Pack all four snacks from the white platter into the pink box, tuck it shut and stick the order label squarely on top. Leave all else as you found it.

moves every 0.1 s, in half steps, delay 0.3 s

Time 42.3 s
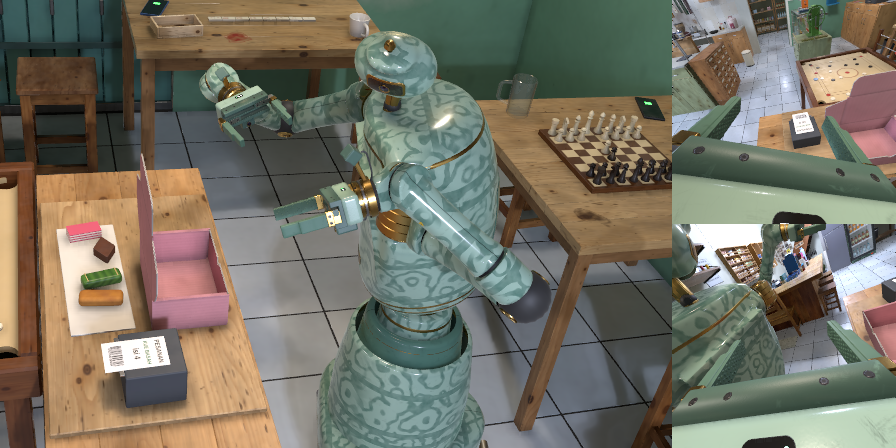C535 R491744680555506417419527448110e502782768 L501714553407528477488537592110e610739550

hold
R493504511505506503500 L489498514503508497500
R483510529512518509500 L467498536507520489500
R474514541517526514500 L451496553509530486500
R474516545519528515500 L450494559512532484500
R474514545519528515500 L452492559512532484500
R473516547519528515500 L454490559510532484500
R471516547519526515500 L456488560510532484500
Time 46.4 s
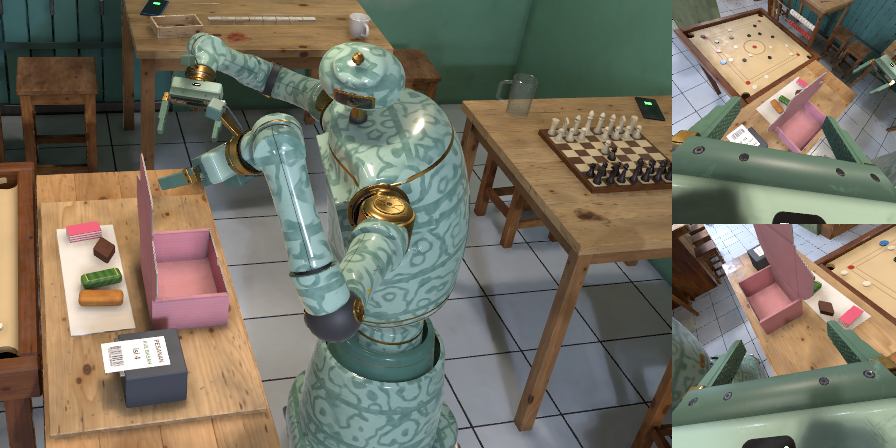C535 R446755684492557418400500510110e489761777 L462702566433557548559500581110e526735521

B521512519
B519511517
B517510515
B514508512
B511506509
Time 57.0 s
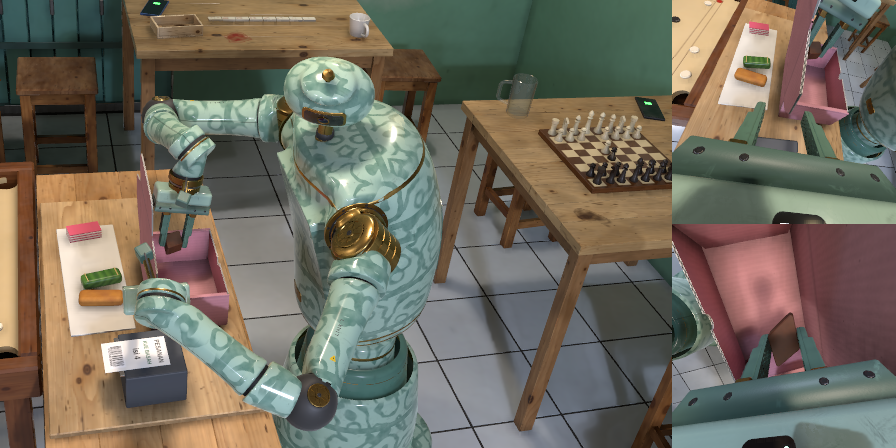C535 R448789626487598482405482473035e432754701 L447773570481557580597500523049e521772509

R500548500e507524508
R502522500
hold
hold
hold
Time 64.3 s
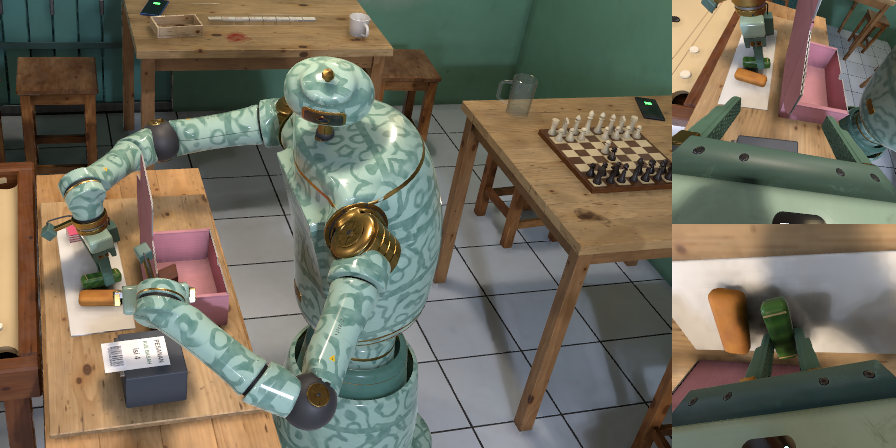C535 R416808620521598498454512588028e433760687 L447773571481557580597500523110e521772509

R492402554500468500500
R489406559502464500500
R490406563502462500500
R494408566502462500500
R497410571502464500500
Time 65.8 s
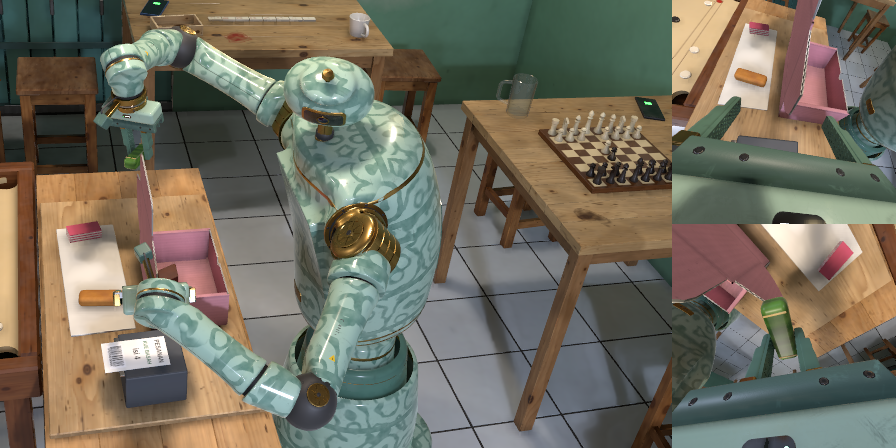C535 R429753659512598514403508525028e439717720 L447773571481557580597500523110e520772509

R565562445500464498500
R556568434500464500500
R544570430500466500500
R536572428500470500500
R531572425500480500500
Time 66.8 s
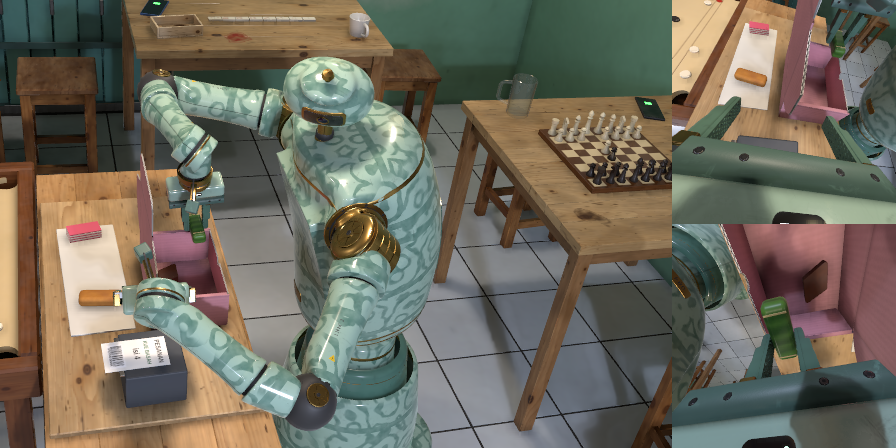C535 R459782634502598520404507473028e431734690 L447773571481557580597500523110e520772509

hold
R500498500498500500500
R502520500
R502558500
R502588500500498500500
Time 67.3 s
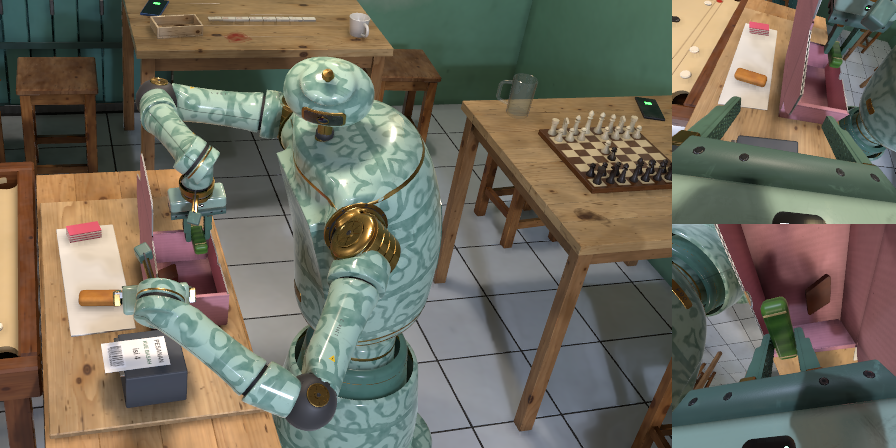C535 R460784632502598519404507473028e431736688 L447773571481557580597500523110e520772509

R502596500e502568500
R504584501
R504560501
R502532500
R500512500
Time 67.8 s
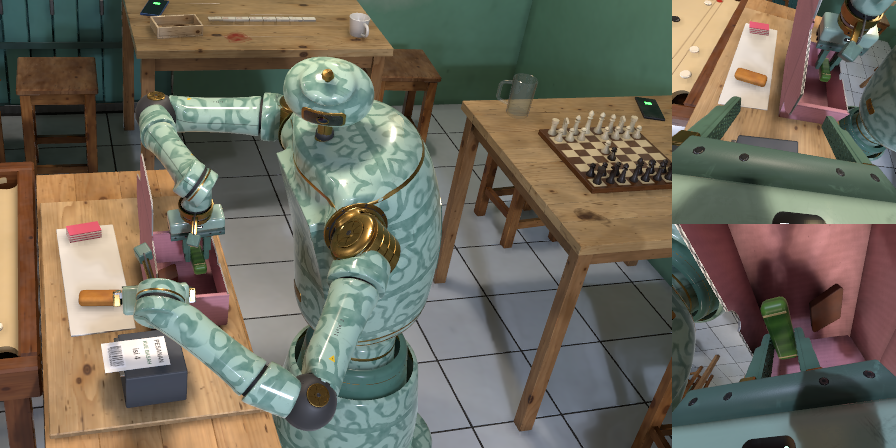C535 R460797632502598519404507472028e431746688 L447773571481557580597500523110e520772509

R500502500
hold
hold
R500502500500500500512
hold
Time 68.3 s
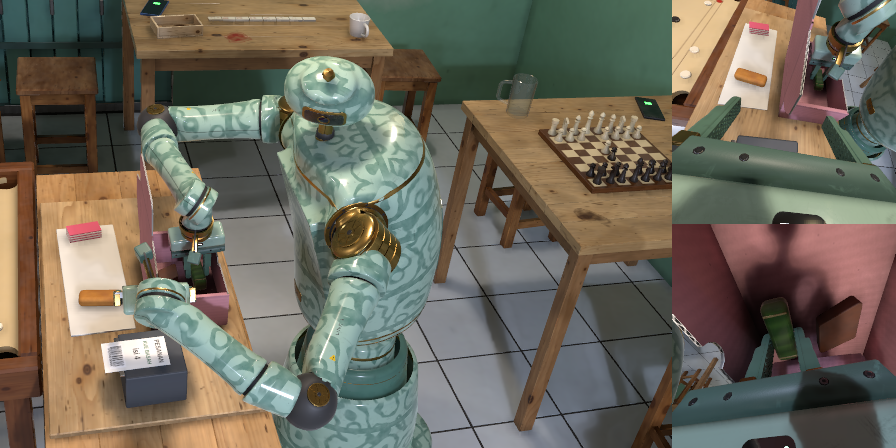C535 R461808632502598519404507472028e431752688 L447773571481557580597500523110e521771509

hold
hold
R499474506498498500500
R492434510498494500500
R483404521497486497500
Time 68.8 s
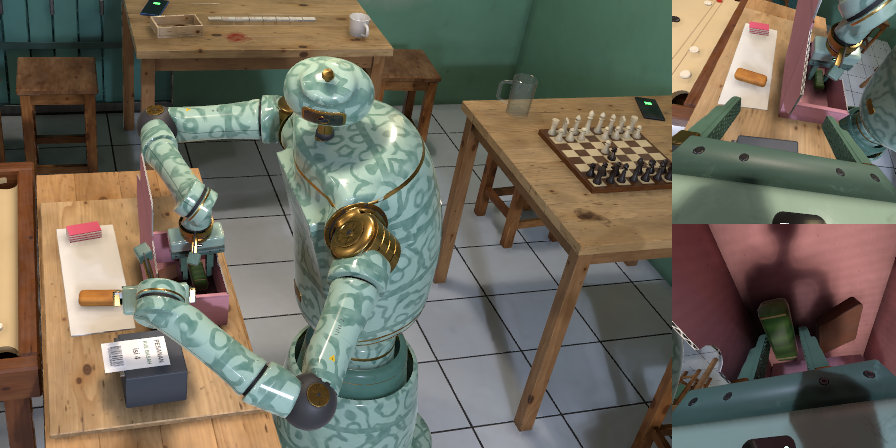C535 R461809632502598519404507472040e431752688 L447773571481557580597500523110e521772509

R478400536495476495500
R471406549493470492500
R467410556492468492500e510444584
R464414560492468492500
R461418563494468490500
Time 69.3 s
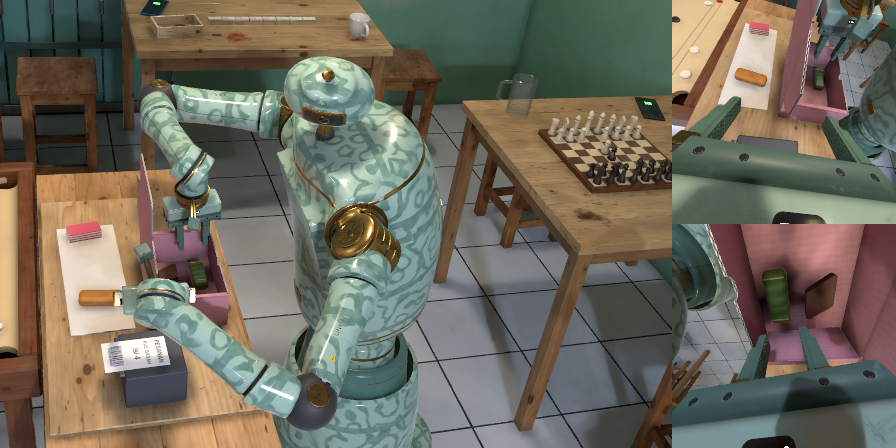C535 R458793636502599516408508463040e430740695 L447773570481557580597500523110e521772509

R456420562494468490500
R451422557493468492500
R441424546492468492500
R426428529492468492500
R416442502493468492500
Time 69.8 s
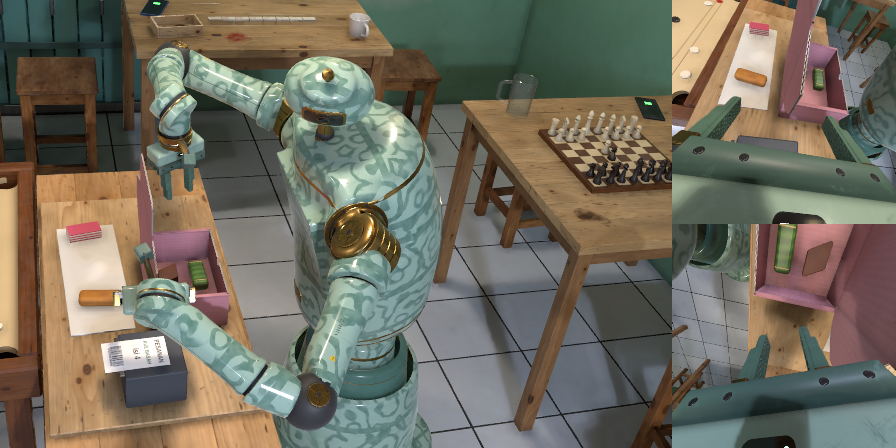C535 R448770651505599509423510437040e436726717 L447773571481557580597500523110e521772509

R413462468493468492500
R416488443493468492500
R427512424493468494500
R441536415491468494500
R458552413491468494500
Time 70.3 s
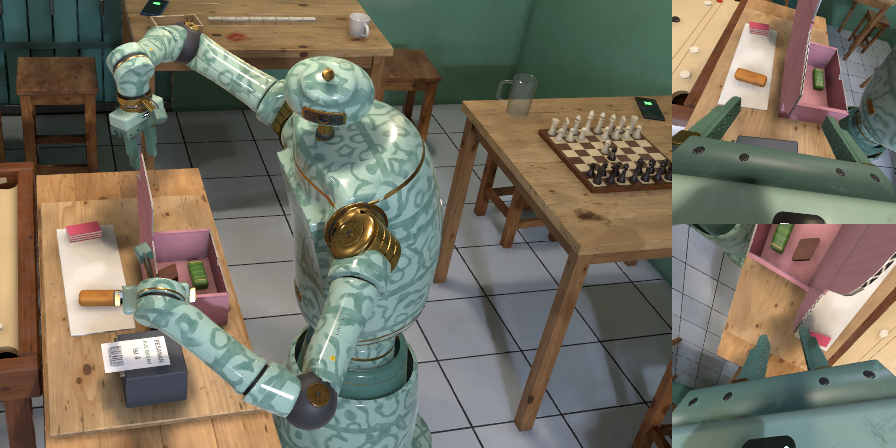C535 R427754653512599503447509415040e440716721 L447773571481557580597500523110e521772509

R472564414491468494500
R482572414491468494500
R490576416489468493500
R496580417489468493500
R499582420491468496500
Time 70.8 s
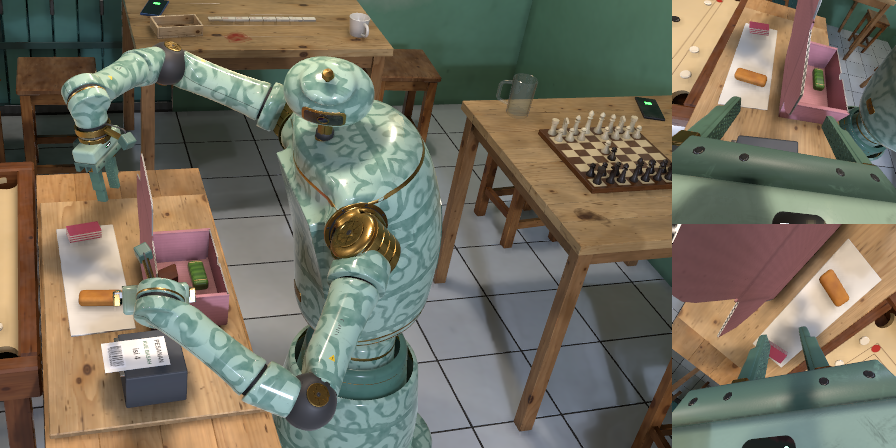C535 R414765632519598500474505404040e434719700 L447773571481557580597500523110e520772509

R501582422491468496500
R500586426489468493500
R500592434489468493500
R500576453493476494500
R501540476496488499500
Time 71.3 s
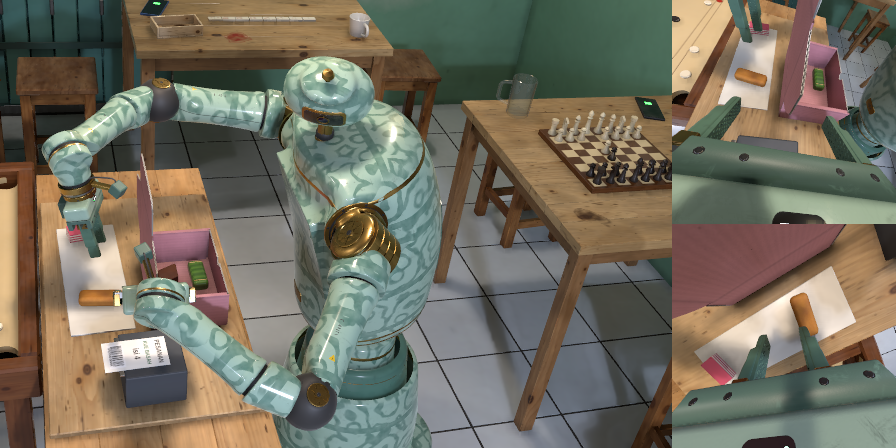C535 R413786611525597498503498400040e433731679 L447773571481557580597500523110e520771509

hold
hold
hold
R500500500500500500500
R502502500500500500509
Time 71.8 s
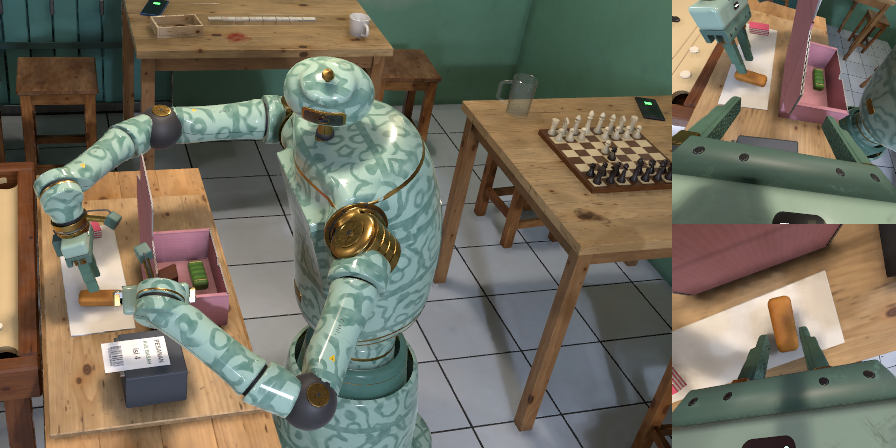C535 R413798603528596498517493402040e436740666 L447773571481557580597500523110e520772509

R508514500500502500500
R514526501500504500500
R514532501500504500500
R510530500e498528508
R511528498
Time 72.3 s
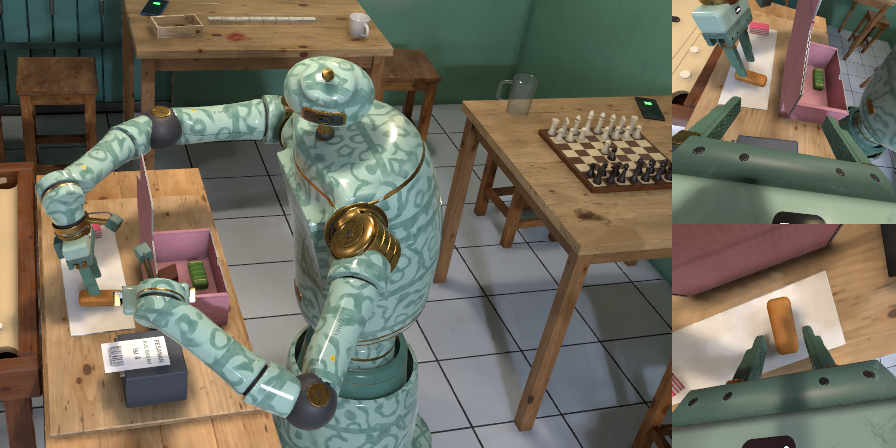C535 R414800603528596498516493401049e436741666 L447773571481557580597500523110e521772509

R510528500
R506518499
hold
R502498500
hold
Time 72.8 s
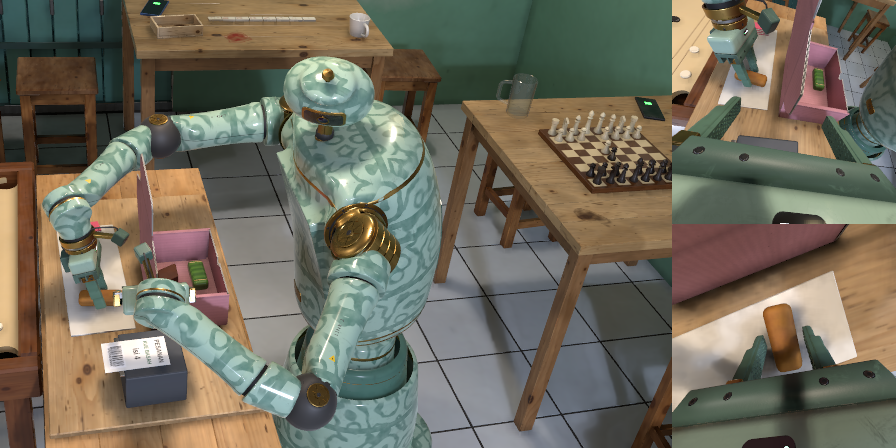C535 R417808603528596497514493401049e435747668 L447773571481557580597500523110e521772509

hold
R500498500500500500497
R500498500500500500496
hold
R502498500500500500497
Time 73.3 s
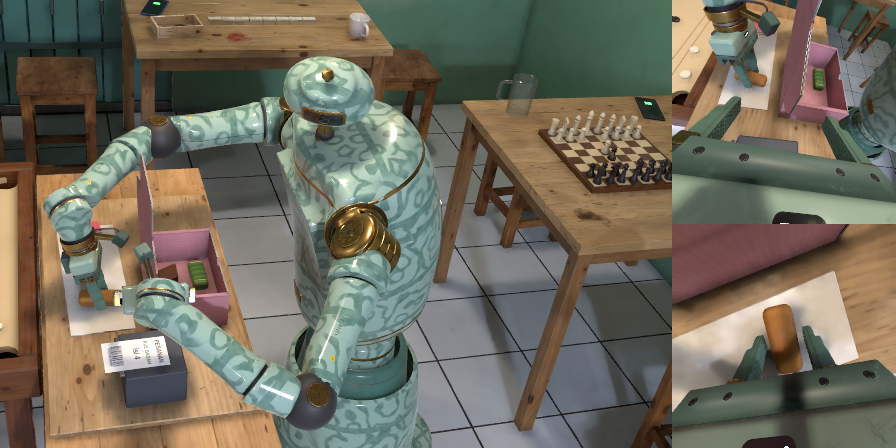C535 R417808603528596497514493401049e435747668 L447773571481557580597500523110e520772509

hold
R502498500500500500497
hold
R500500500500500500497
hold
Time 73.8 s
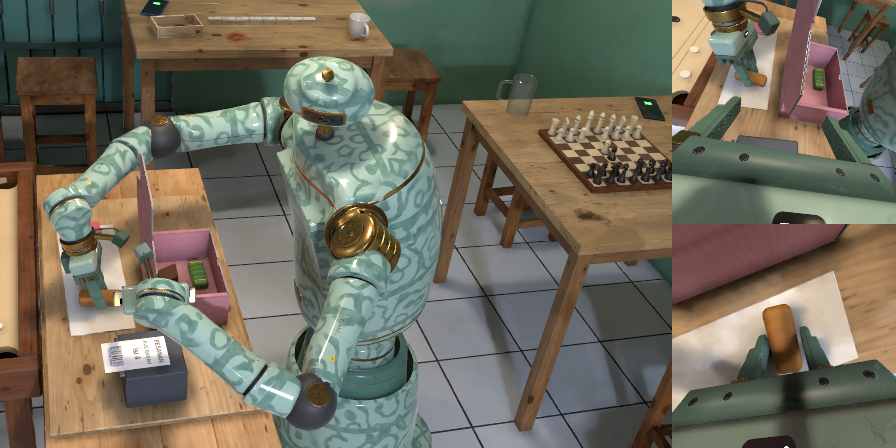C535 R417808603528596497514493401042e435747668 L447773571481557580597500523110e520772509

R502500500500500500497
hold
hold
hold
R500500502500500500497
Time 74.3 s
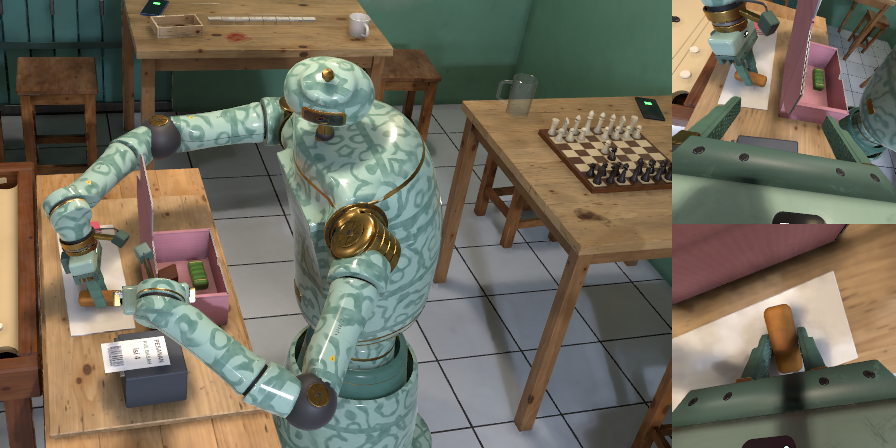C535 R417808603528596497514493401035e435747668 L447773571481557580597500523110e521772509

R500500502500500500496
hold
hold
R502500500
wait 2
R495470530498508500500
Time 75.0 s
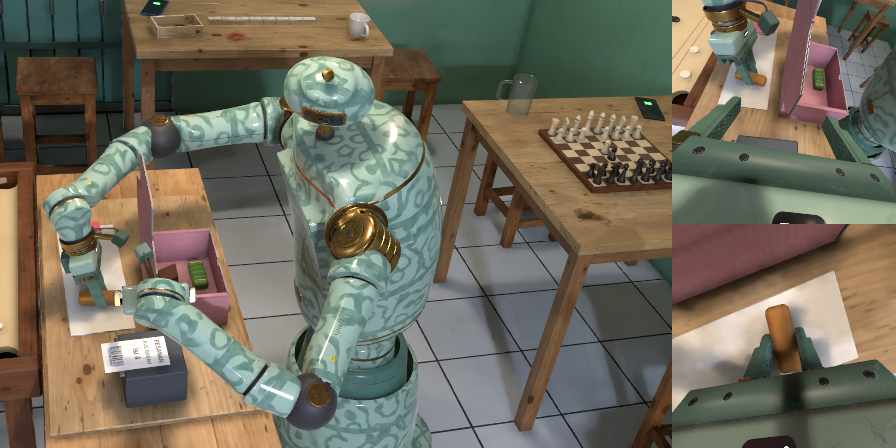C535 R417808603528596498514493401031e435747668 L447773571481557580597500523110e521772509

R489444561498518502500
R482442588498528502497
R482460598498534502509
R481474604498536500500
R481480606498536500500
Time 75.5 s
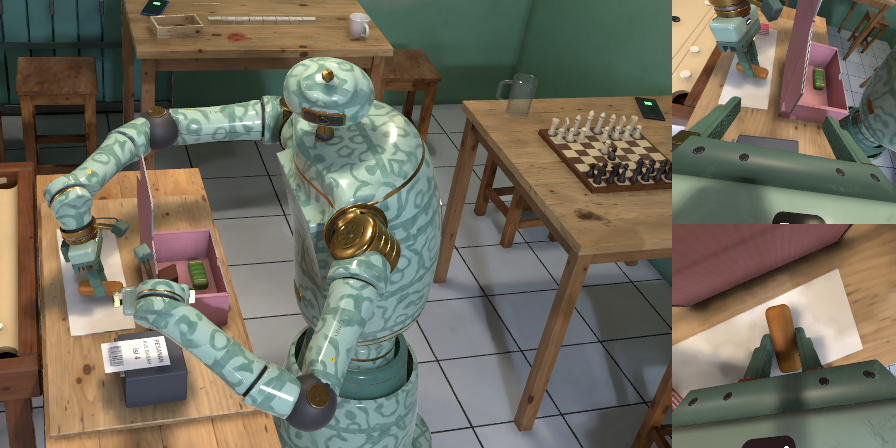C535 R415803609528596495509492401031e432744676 L447773570481557580597500523110e520772509

R484480609498536500500
R488482608498536500500
R499480608498536500500
R509476607498536502500
R531472599498536502500
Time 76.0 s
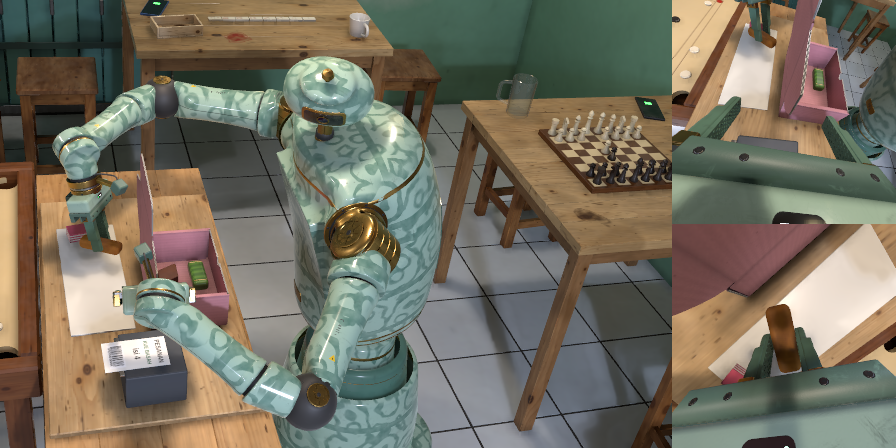C535 R410795635523596485478490403030e432743707 L447773571481557580597500523110e521772509

R552468587498536500500
R573464567498536500500
R588462546498538500500
R599464516498536500500
R601470488498536500500
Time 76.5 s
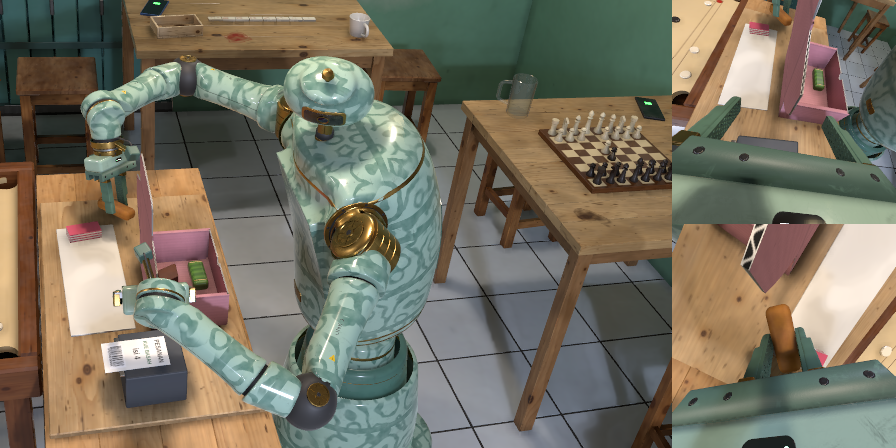C535 R415789661515596476448487415031e443742736 L447773571481557580597500523110e521772509

R590478454498536500500
R576486427496536499500
R559492409496536501500
R547498400496536501500
R538502394496536501500
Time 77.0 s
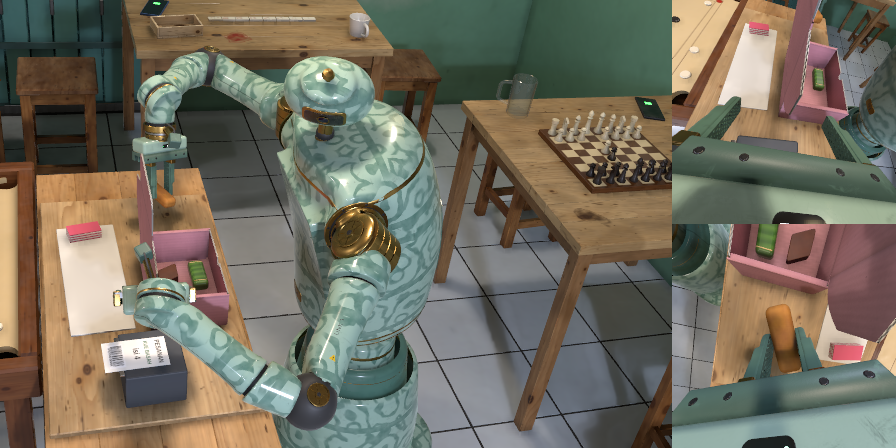C535 R438781662505596471424485437031e451741747 L447773571481557580597500523110e521772509

R530504392496534501500
R522506390498528502500
R518508389498520502500
R517510387
R515508397498504502500
